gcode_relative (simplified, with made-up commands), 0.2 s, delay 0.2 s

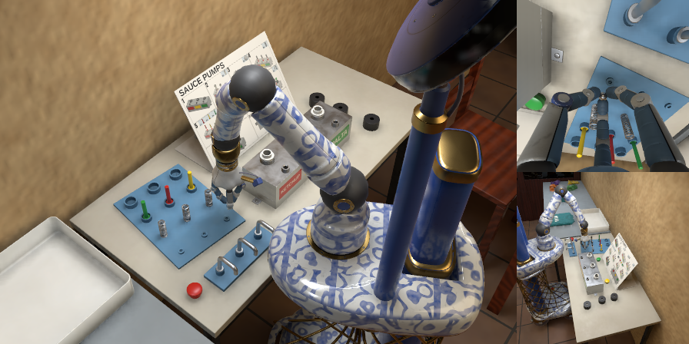R 376 -146 876, 1 0 -100, 67 74 1, 10, tips 0 -13 146, 11 7 147, -11 6 146. Base. Camera 90 937 2153, 13 -68 -72, -99 -17 -1

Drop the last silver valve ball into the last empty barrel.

G91 G1 X-20.8 Y-36.9 Z25.9 A0.0 B0.1 C-0.6 S0.0
M100 (thumb) 0.0 1.0 -1.0
